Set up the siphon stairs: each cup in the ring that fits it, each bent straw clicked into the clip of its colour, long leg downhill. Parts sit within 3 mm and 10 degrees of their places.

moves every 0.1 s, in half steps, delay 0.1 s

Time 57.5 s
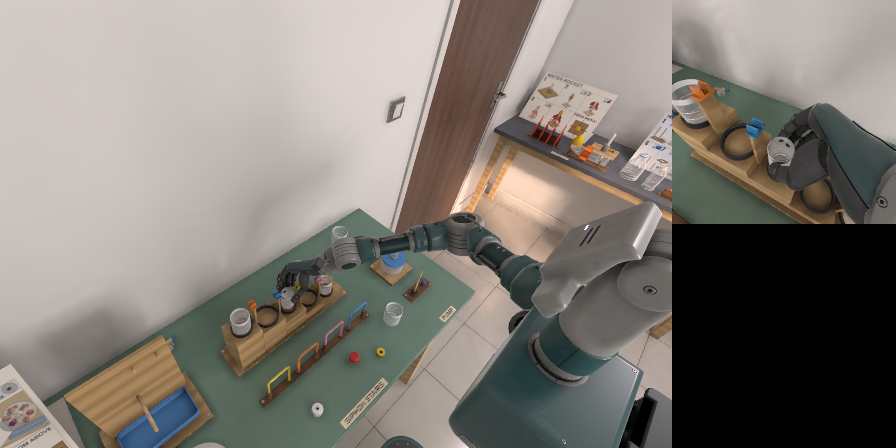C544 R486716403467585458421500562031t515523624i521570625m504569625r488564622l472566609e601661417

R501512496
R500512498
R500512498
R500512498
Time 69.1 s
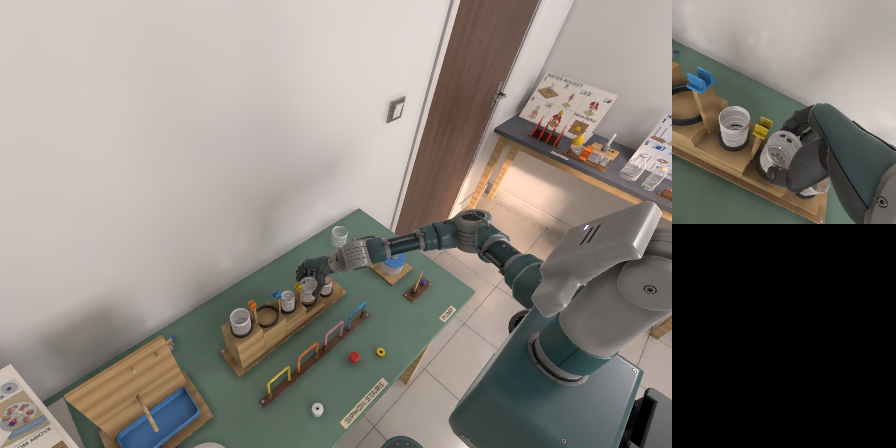C544 R500724415479595479429500570045t515518624i521578625m504578626r488572622l473575610e608659418

hold
hold
R499500498502500499500
R499502498
R499506498
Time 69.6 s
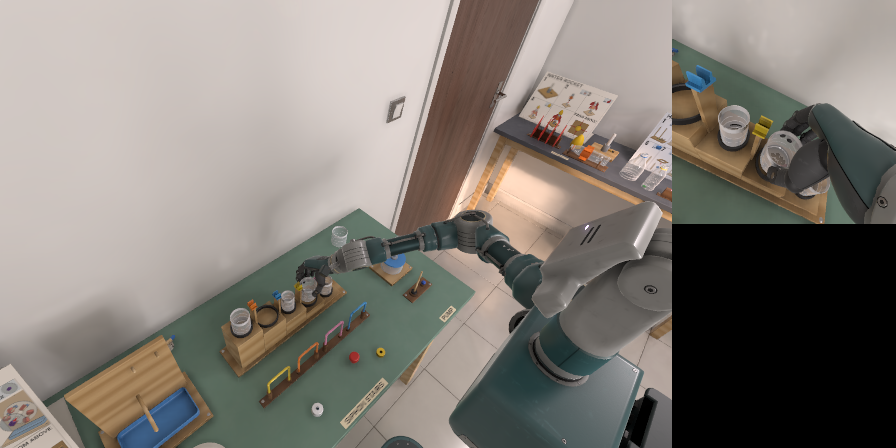C544 R500724415479596480429499570045t515518624i521578625m504578626r488572622l473575610e608660418

R501510496
R501512496
R501512496
R499512498
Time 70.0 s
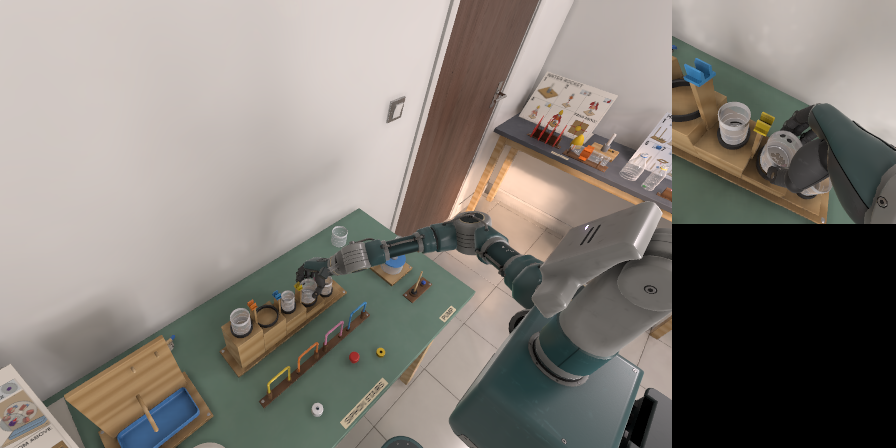C544 R500726415480596480429500570045t515518624i521578625m504578626r488572622l473575610e607661418

R499512496
R501508496
R500502498
hold
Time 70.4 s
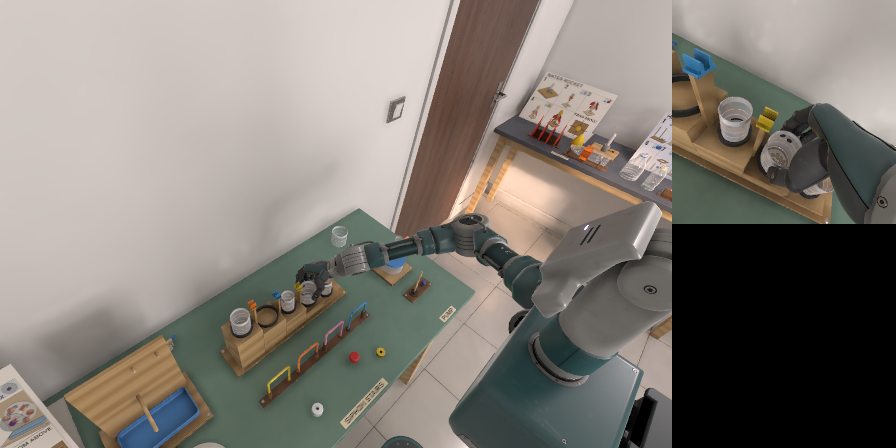C544 R500728415480596480429500570045t515518624i521578625m504578626r488572622l473575610e607662417

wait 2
Rt500505499i500498500m500496499
Rt501500500i500499500m500499500
Rt500499500i500501500m500501500r500501500l500501500
Rt500499500i500502500m500502500r500502500l500502500
Rt500499500i500503500m500503500r500503500l500503500
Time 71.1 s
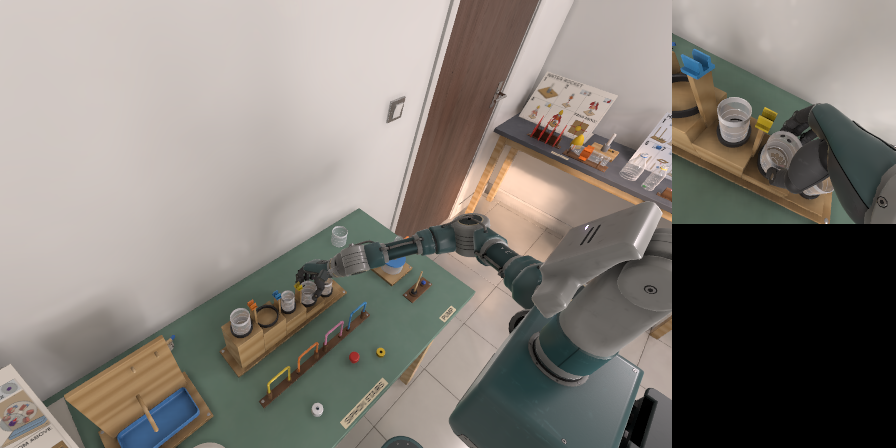C544 R500728415480596480429500570047t516516624i521578625m504578626r488573622l473575610e607662417

Rt500498500i500503500m500503500r500504500l500504500
Rt500493500i500506500m500506500r500511500l501507500
Ri500504500m500504500l501506500
Rt499495500l500505500
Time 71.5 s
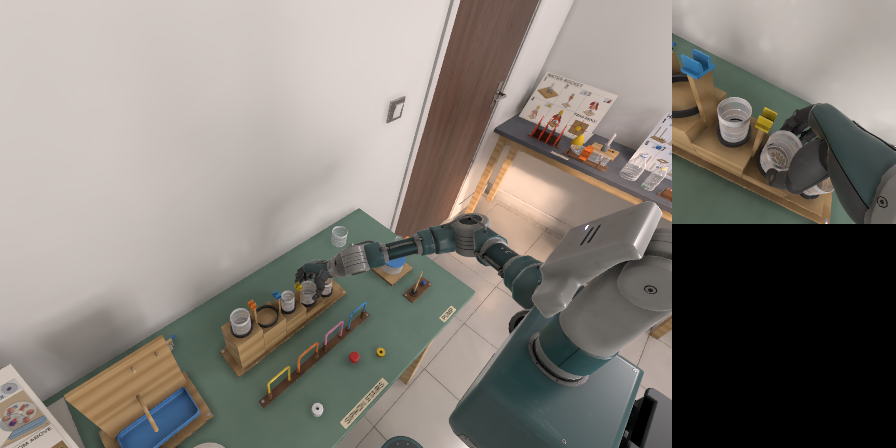C544 R500728415480596480429499570054t516513624i521582625m504583626r488578622l473580610e607662417

Rl499505500
R500484498t500497500i500503500m500503499r500504500l499506499
R500458498t500497500
R503436505500502500500t500496500i500504500m500504500r500504500l500503499e507464514
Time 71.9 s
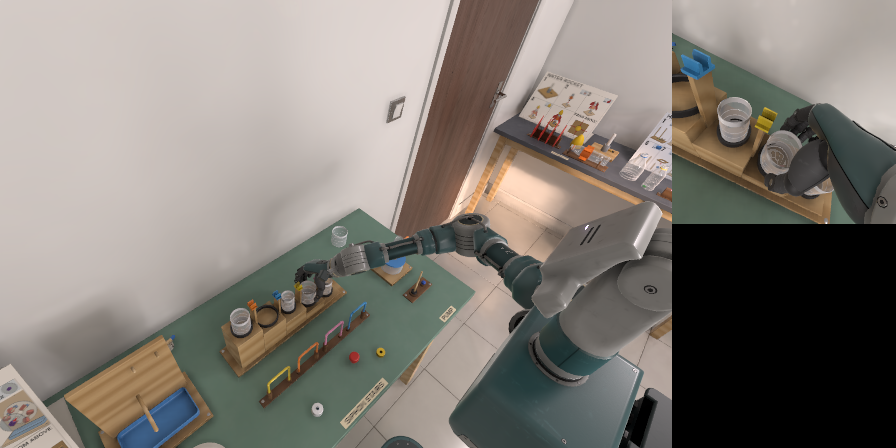C544 R500727415480596480429500570062t515508624i521585625m504586626r488586622l472588610e607662417

R510430517500506498500t500491500i500508500m500508500r500508500l500508497e511458515
R517436537500516498500e517464513
R524448551500528500500l500505498e525478508
R528464561498536501500l500501500e523486506
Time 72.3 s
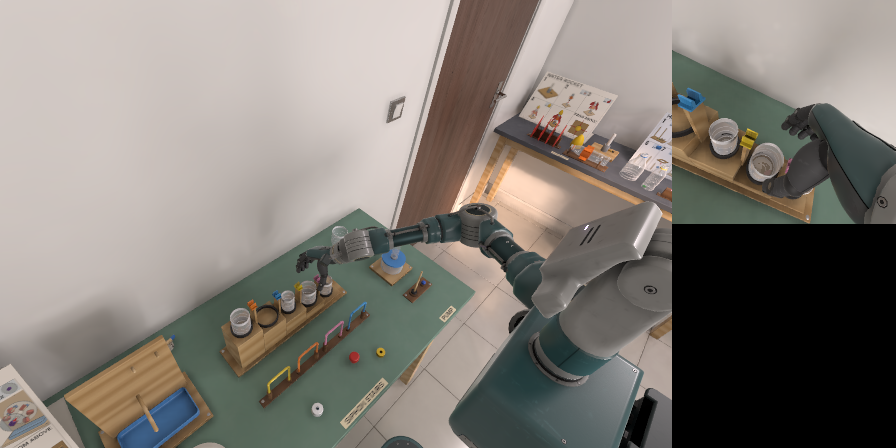C544 R502714419479596481433500574078t515500624i521593625m504593625r487594622l472595607e610654420

R531474566498538501500
R532484570499538504500
R532492570499538504500
R534502568497538505500
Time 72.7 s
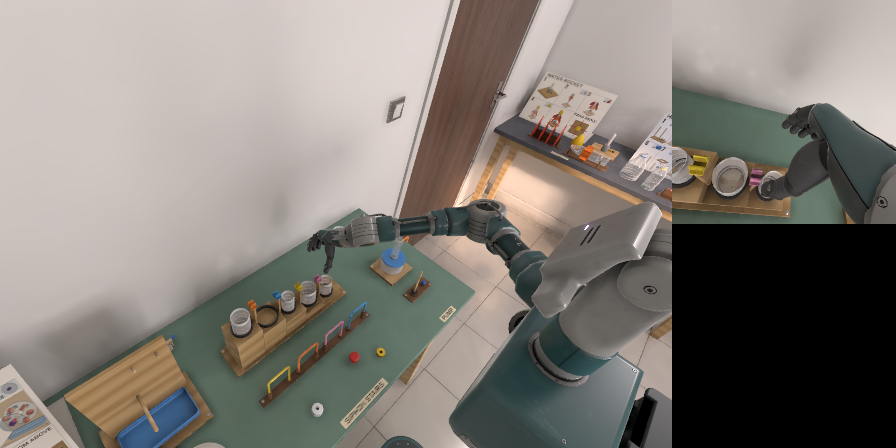C544 R508708433473595486454500589082t515498624i521595625m504595625r487595622l472596606e615652421

R532508568499538506500e513504499
R533514566498538508500e511506499
R531516566500538508500e511510497
R533520564499538510500e507514496
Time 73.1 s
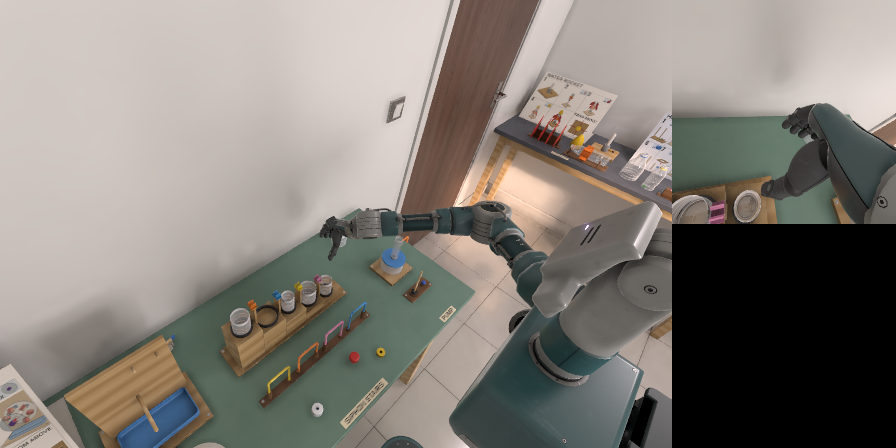C544 R514710448466594493480500598082t515498624i521595625m504595625r487595622l472596607e618653421

R531522564499538510500
R532524562501536511500
R530528559501536511500
R530528559503536513500
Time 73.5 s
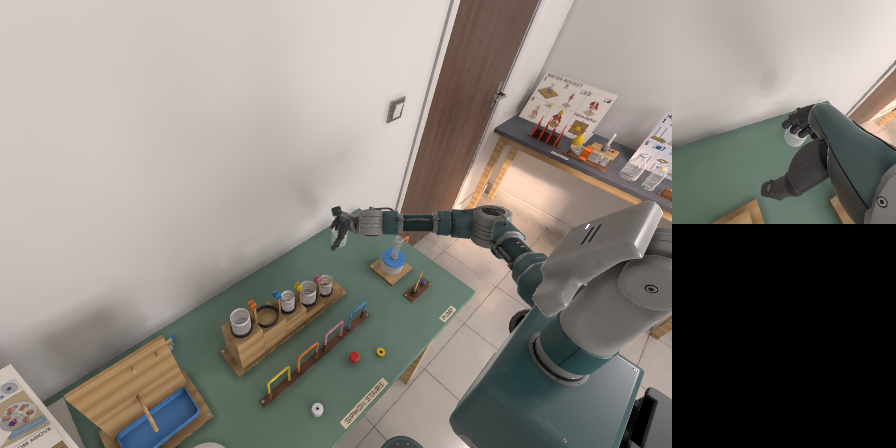C544 R521714462458591503506500600082t515498624i521595625m504595625r487595622l472596607e619656420

R528528559505536514500
R529530557505536514500e489520493
R527530556506536516500e483520494
R528528554505528512500
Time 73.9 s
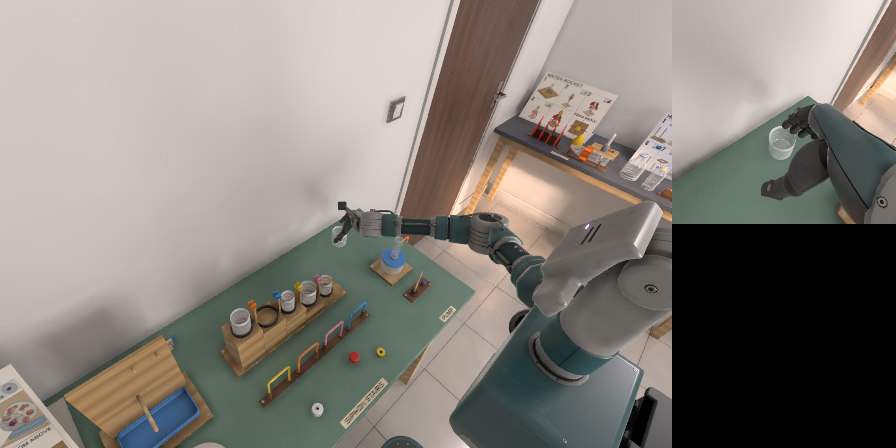C544 R527720476452586516532500595082t515498624i521595625m504595625r487595622l472596607e618661418

R525524550504518507500
R518514534
R507506512
R502498500
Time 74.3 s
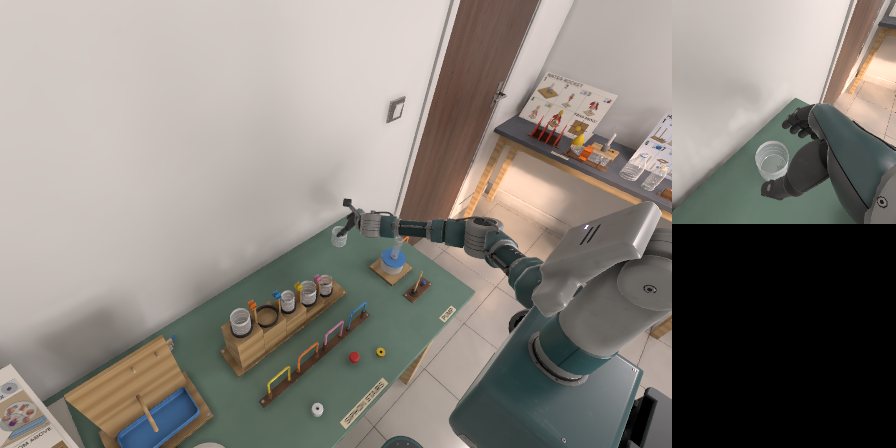C544 R532725487450583525545500589082t515498624i521595625m504595625r487595622l472596607e616664417

hold
R500498498
R496510499
R489528501500500502500
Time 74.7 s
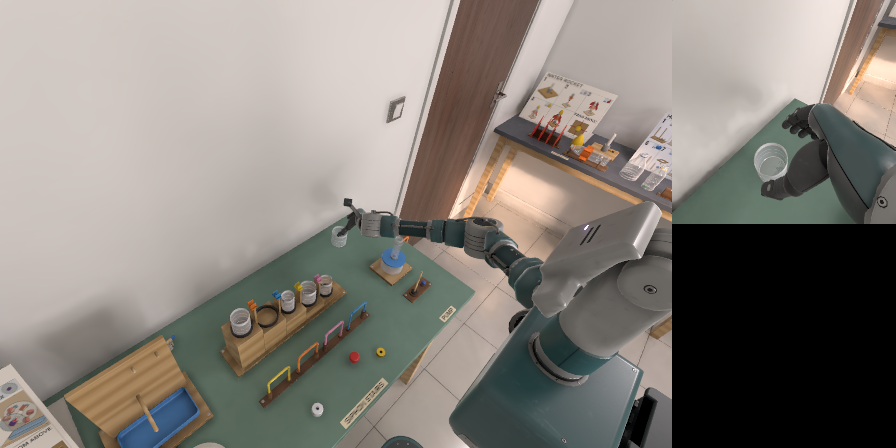C544 R532725487450582526545499589082t515498624i521595625m504595625r487595622l472596607e616664417

R485542502t500502500i500499500m500499500r500496500l500497501
R484542504t500506501i500496501m500498501
R489536503t500503500i500497500m500497500r500499500l500499500
R492530500t500502500m500499500r500499500l500500501
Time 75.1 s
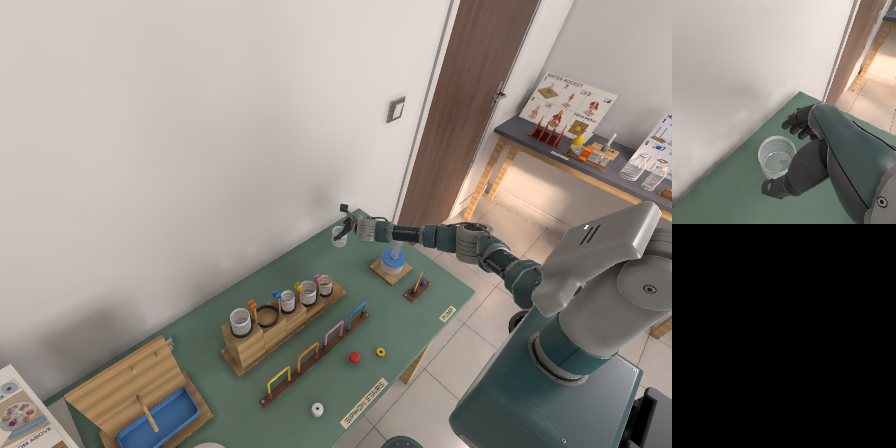C544 R529734489449582525545500590077t515501625i521592626m504594625r488592622l472593608e611668415

R494520499t500506500i500497500m500499500
R496510499t500501500i500499500m500499500
Ri500501500
Ri500501500
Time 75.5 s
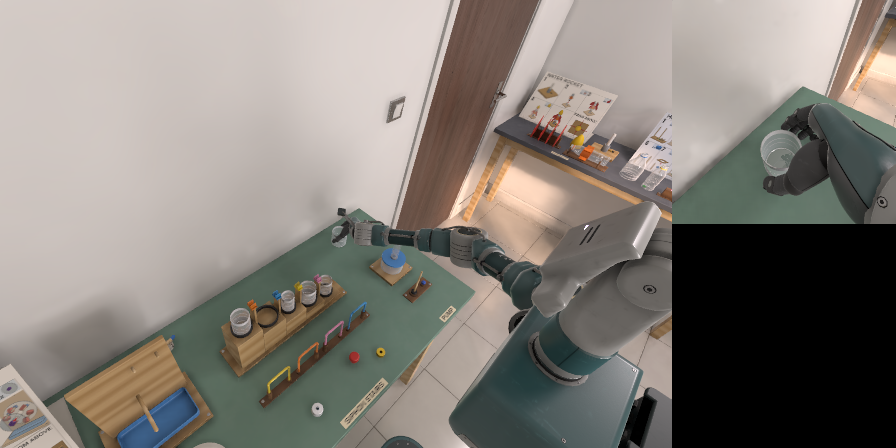C544 R528738489449582525545500589071t515504625i521590626m504592625r488592622l473592608e607670414

Rt500505500i500495500m500495500r500495500l500494501
Rt500511500i500488500m500489500r500490500l500489501
Rt500511500i500489500m500488500r500489500l500489500
Rt500510500i500490500m500488500r500489500l499493499
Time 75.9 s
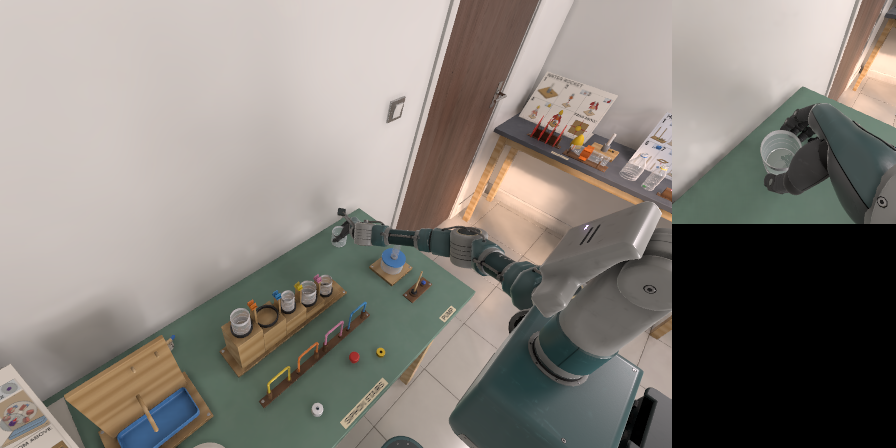C544 R528738489449582525545500589058t515510625i521583626m504584625r488585622l473583611e607670413

Rt500501500i500499500m500501500r500495500l499499499
Rt500506500i500498500m500501500
R501498496t500512498i500497499m500501499
Ri499495499m500498499
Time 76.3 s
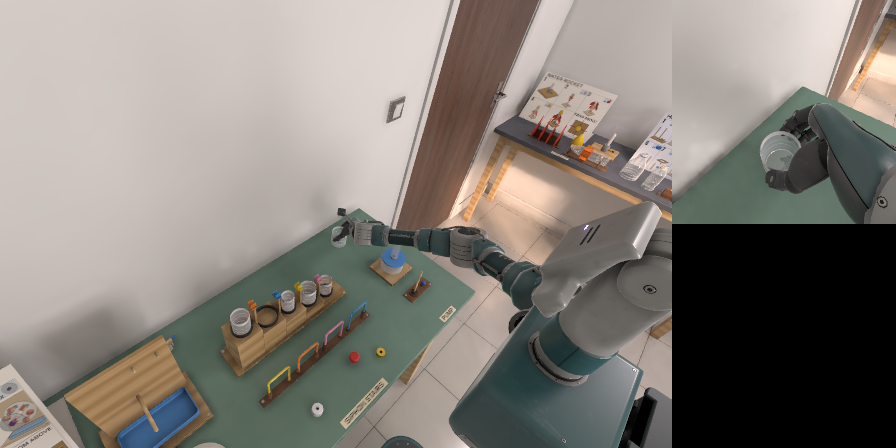C544 R528738489449582525545500589053t515513625i521581626m504582626r488578622l472579609e607670414

Rt501512498i499491499m500494499r500497500l500497500
Rt501510499i499490499r500496500
Rl500497500
Rt501511499
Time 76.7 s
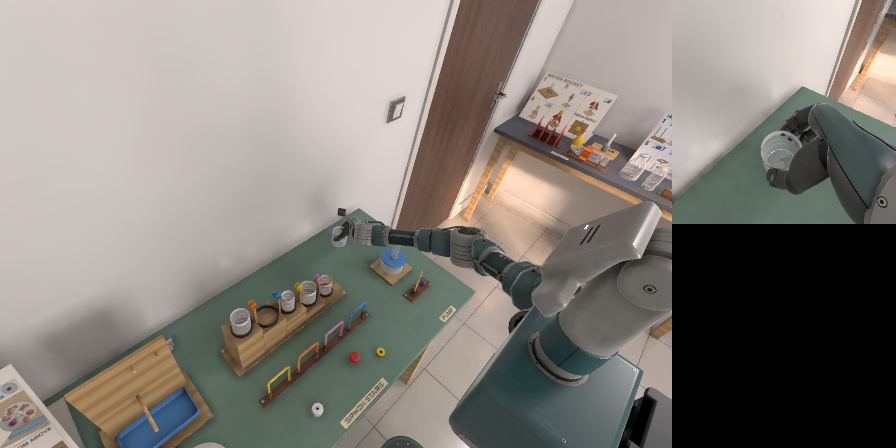C544 R528738489449582525545500589051t515515624i521580625m504581625r488575622l472577609e607670414

hold
R496484491e501490504
R491462479e510482511
R479448460502494500500e520480511
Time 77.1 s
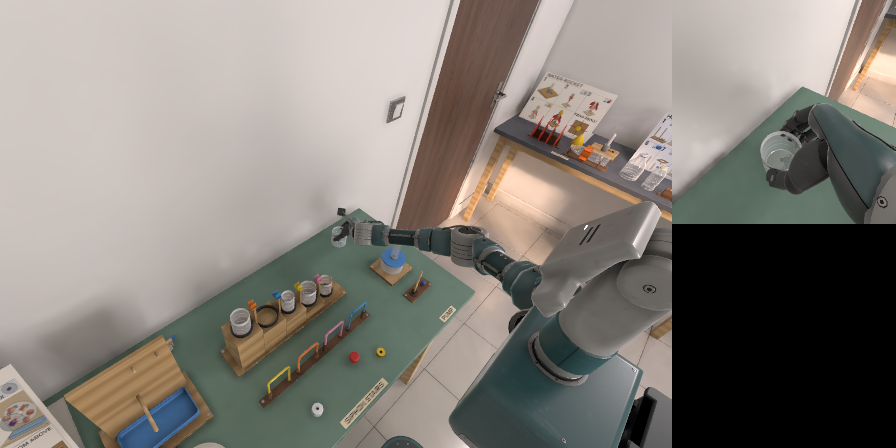C544 R527736488449582525545500589050t515514624i521579625m504580625r488574622l472576609e607670414

R466452432502482500500e522486510
R455454416500472500500e523486508
R450452411500466500500e520484509
R452448414500464500500e518480509
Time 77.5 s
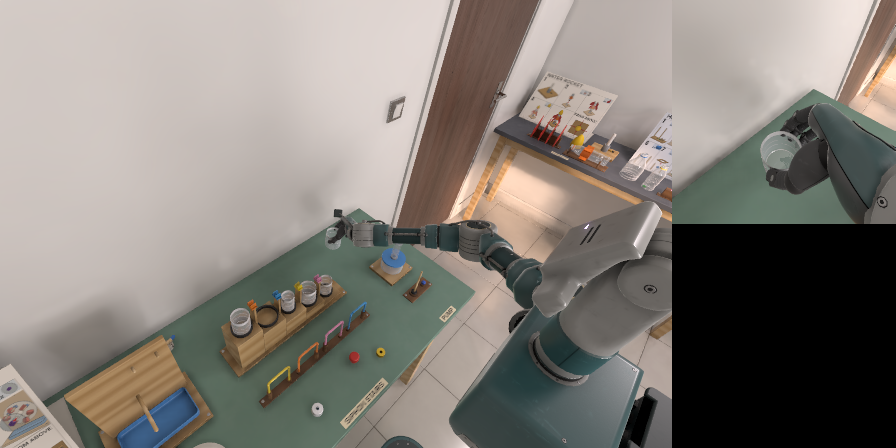C544 R520726475446582519532500595050t515514624i521579625m504580625r488574622l472576609e613666416

R453444416500462500500e514478510
R453442416500462500500e510476509
R455442416500464500500e504478509
R455442416498464500500e500478508
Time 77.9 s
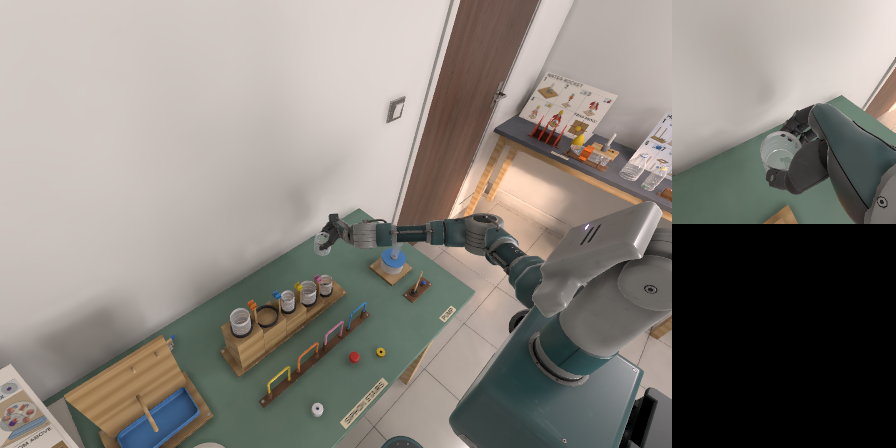C544 R510715457443582504506499600050t515514624i521579625m504580625r488574622l472576609e616661418

R453440418500464500500e494476509
R453440416500464500500e488476507
R453440416500464500500e482472508
R453440416500462500500
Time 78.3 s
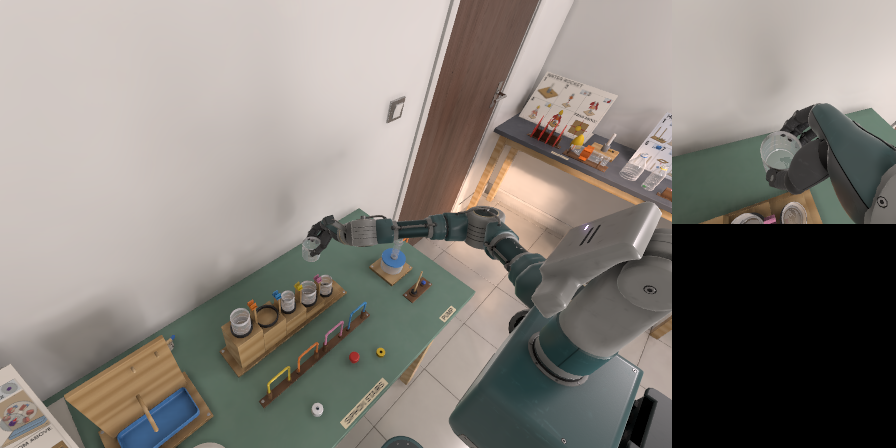C544 R501703440444582490481500598050t515514624i521579625m504580625r488574622l472576609e614657420

R451444415500462500500
R452446414500464500500
R452448412500464500500
R450450411500464500500e456470501
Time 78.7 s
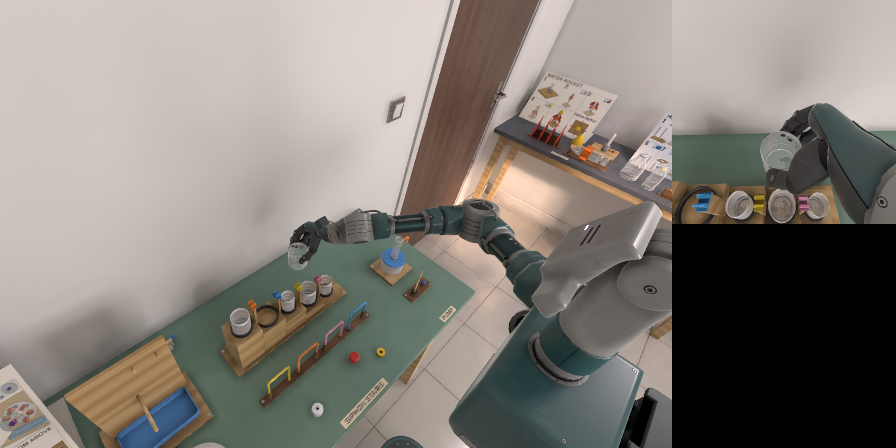C544 R491692422449583476457500590050t515514624i521579625m504580625r488574622l472576609e609652421

R449456409500464500500
R448464411500466500500
R450474411500468500500
R455488416500476500500t500512499i501492500
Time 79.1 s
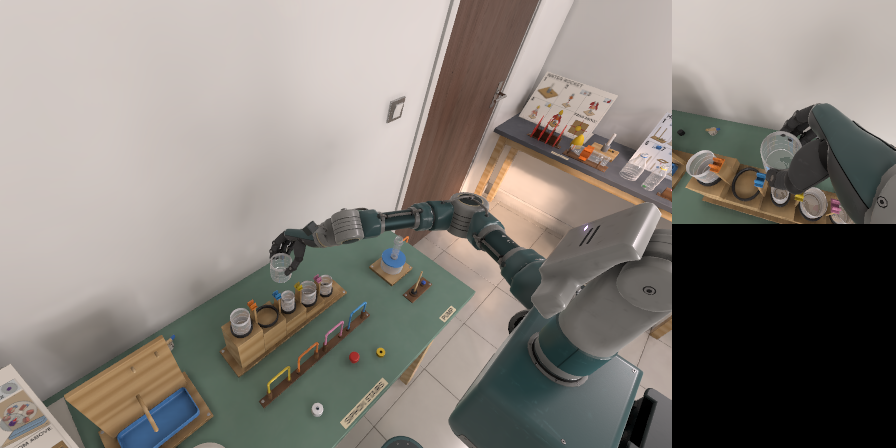C544 R480684403457583464435500576050t515514624i521579625m504580625r488574622l472576609e599647420

R461506426500486500500e449506483
R473524444e463514484
R487538470e482520489
R499538489
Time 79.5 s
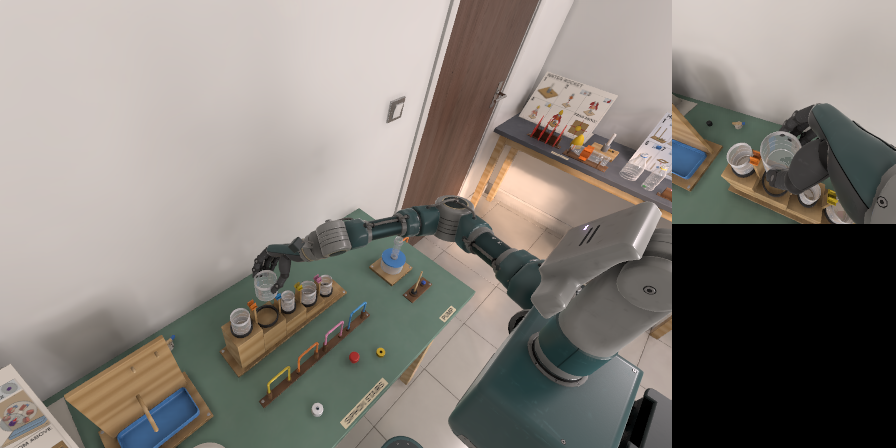C544 R473688390461583460429500570050t515514624i522579626m504580625r488574622l472576609e589649417

R500520498
hold
hold
hold
R496498493498500501500
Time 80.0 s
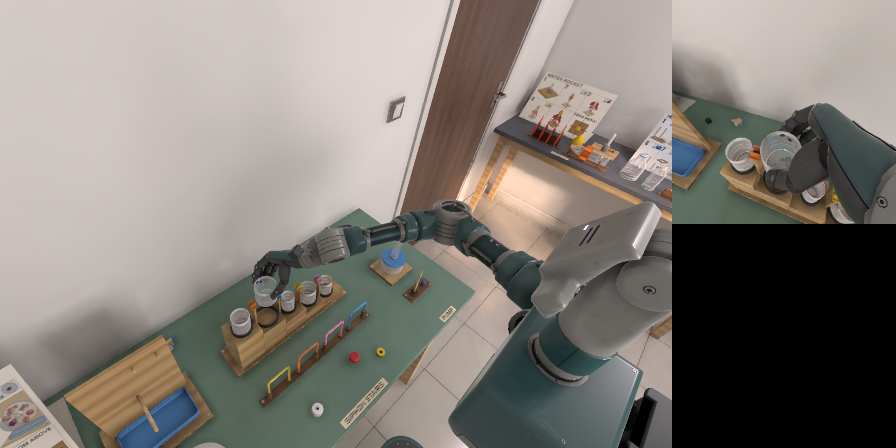C544 R473690390460583460429500570050t515514624i522579626m504580625r488574622l472576609e589651416

R492500492
R492506492498500501500
R497512495
R501528496
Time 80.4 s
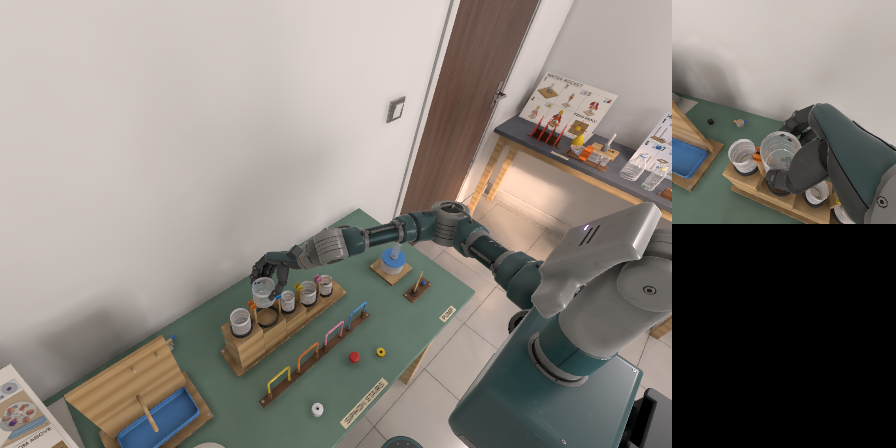C544 R472691389460582459429500570050t515514624i522579626m504580625r488574622l472576609e588651416

R501544496
R501556496
R500558498e500526492
R501552496
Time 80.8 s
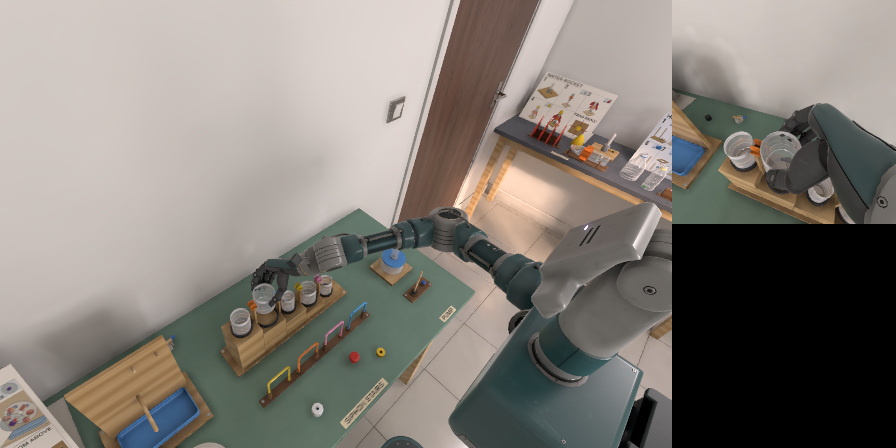C544 R472699389460581458429501570050t515514624i522579626m504580625r488574622l472576609e588656414

R501540496
R501522496t502512499i499493499
hold
R500500498
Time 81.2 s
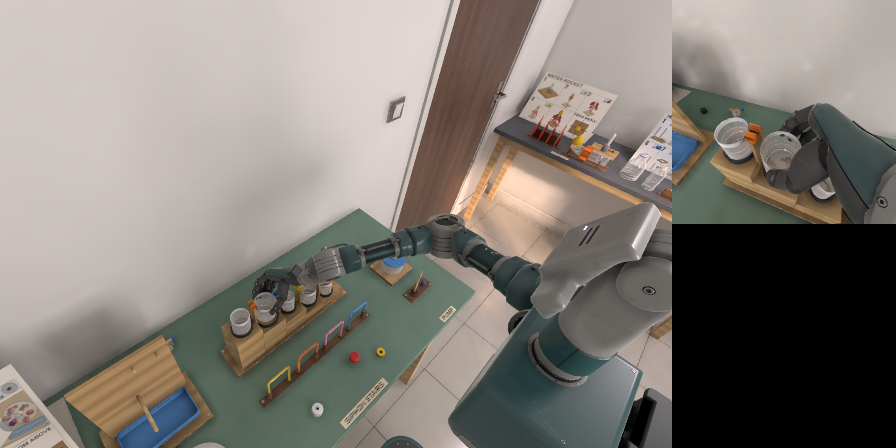C544 R472708389460581458429501570050t515514624i522579626m504580625r488574622l472576609e588660413

hold
hold
R500502498502500500500
R502504499
R502508499502500500500
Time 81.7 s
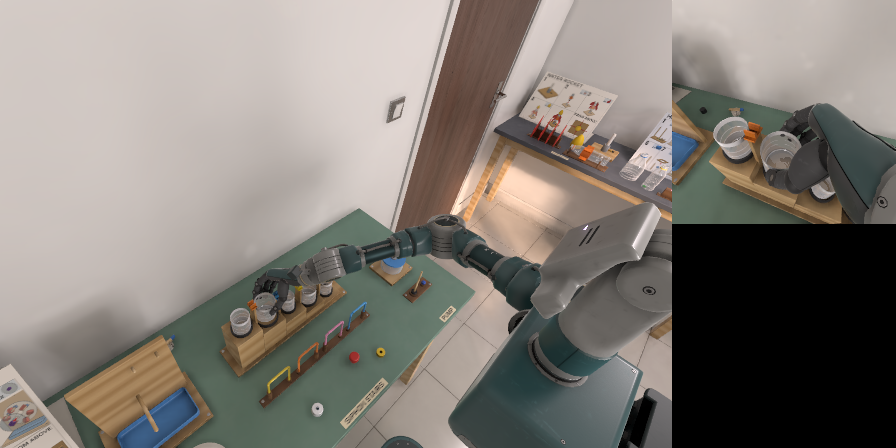C544 R472708389459582459429500570050t516514624i521579626m504580625r488574622l472576609e588661413

R500510498
R499512498
R499512496
R501512496
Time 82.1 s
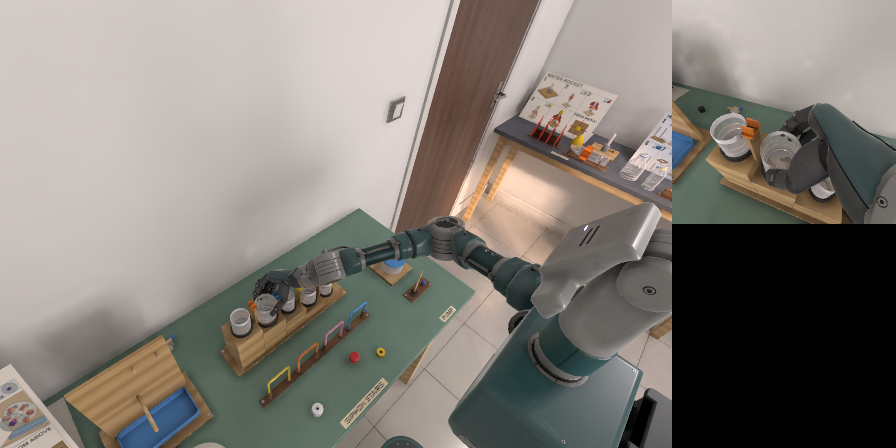C544 R472710389459582459429499570050t516514625i521579626m504580625r488574622l472576609e589662413

R501510496
R500510498
hold
hold
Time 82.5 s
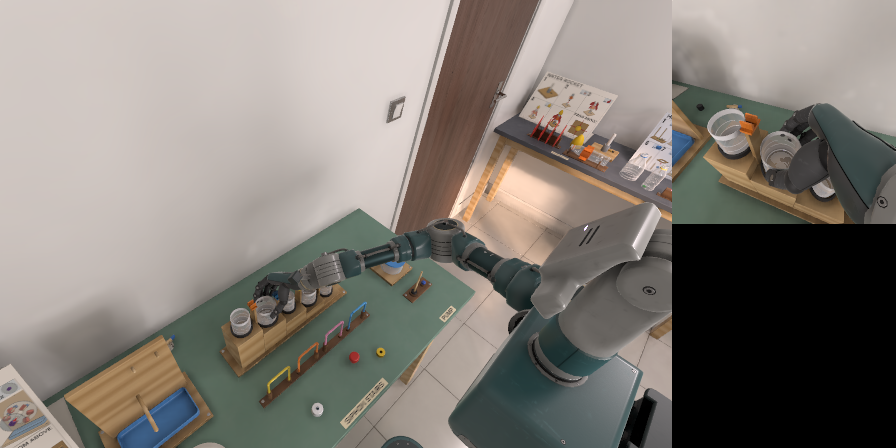C544 R472712389459582459429499570050t516514625i521579626m504580625r488574622l472576609e589663412

R501500496t499512499m500497500
hold
Rt499509499i500494499
Rt500503500i500498500m500499500
Rt500499500i500501500m500500499r500501500l500501500
Rt500498500i500501500m500501500r500502500l500502500
Rt500498500i500502500m500502500r500503500l500503500
Rt500498500i500502500m500503500r500503500l500503500
Rt500494500i500505500m500506500r500507500l500507500
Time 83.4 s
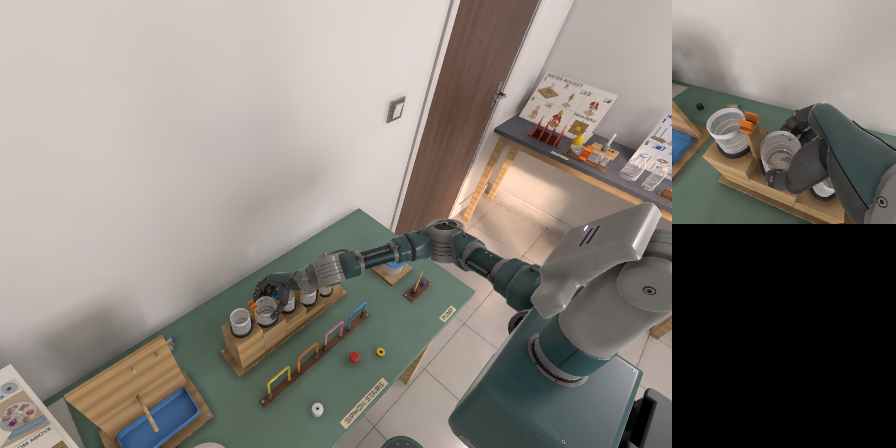C544 R472713389459582459429499570055t516512625i521582625m504582625r488576622l472578609e589663412

Ri500505500r500511500l501508500
Rm500503500
hold
R500494498t499497500i500503500m500502500r500504500l500503500
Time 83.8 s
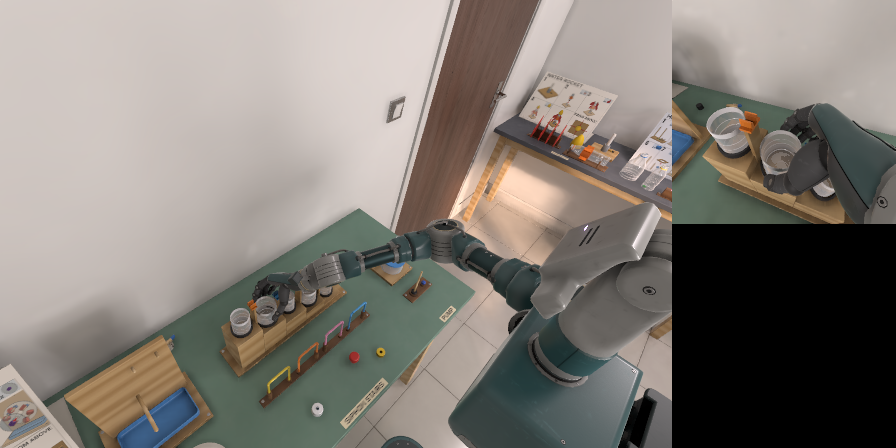C544 R472713389459582459429499570065t516507625i521587626m504587625r487586622l473587609e589663412

R500472498m500503500r500504500l500503500
R501446496e499468512
R504428491l500503499e500458516
R510424486
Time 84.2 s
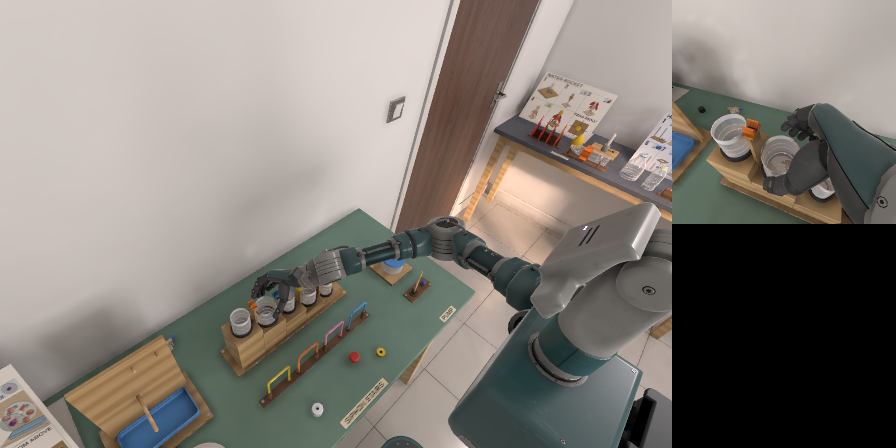C544 R472707389459582459429499570071t515504625i522590626m504590625r487591622l473590609e589661413

R512432485
R512448486
R507472489
hold
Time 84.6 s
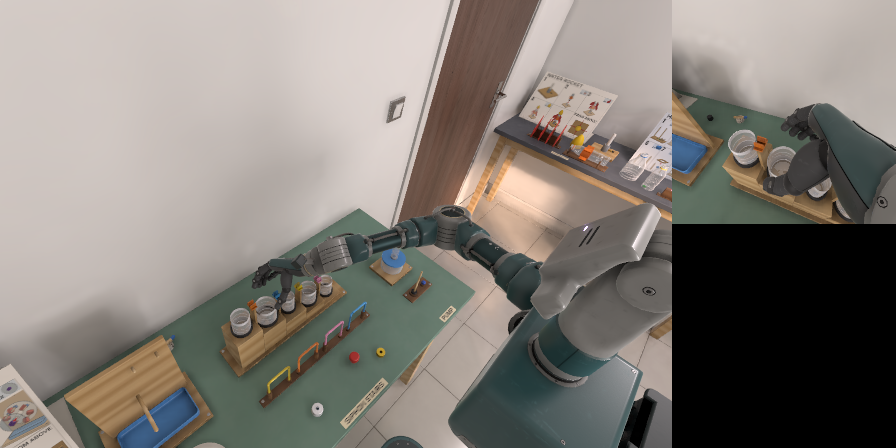C544 R475694387459582460429499570071t515504625i522590626m504590625r487591622l473592608e590654416

hold
hold
hold
Rt500498500i499503500m500495499r500498499
Rt500493500i497508500m500478491r500482496l501492502
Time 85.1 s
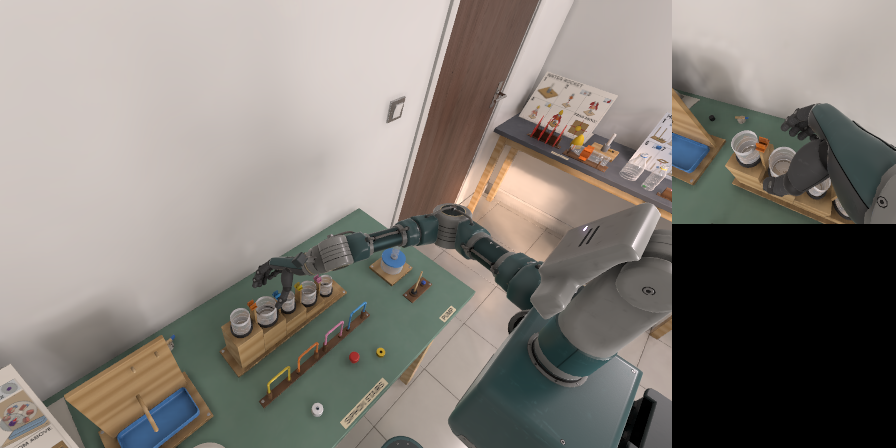C544 R475693387459582459429499570071t515504625i521590626m504590625r487591622l473592608e590654416

Rt500488499i495513499m502458470r501459480l503468499
Rt500487498i495512498m502461455r502453456l507448478
Rr502470452l505456455
Rr501490466l503480458
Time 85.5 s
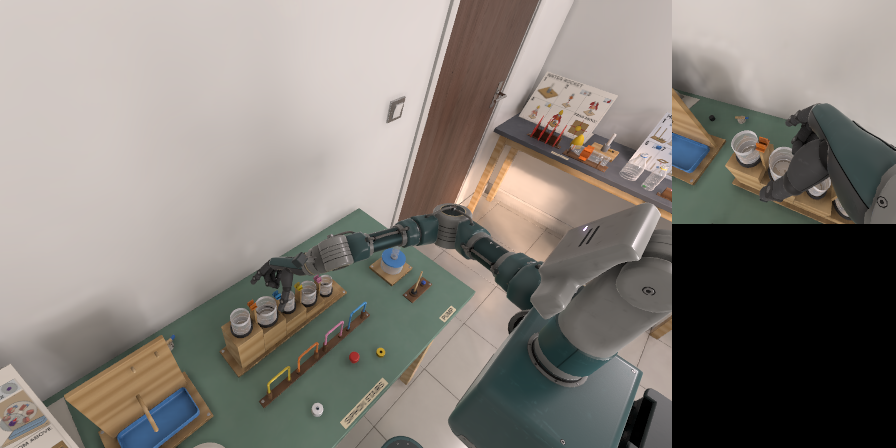C544 R475693387459582459429499570069t515490623i516605624m506545582r489541581l479540587e590654416

Rm500498493l499499473
Rm500500495r501500495l500502493
Rl501500498
Rr500500499l501500498
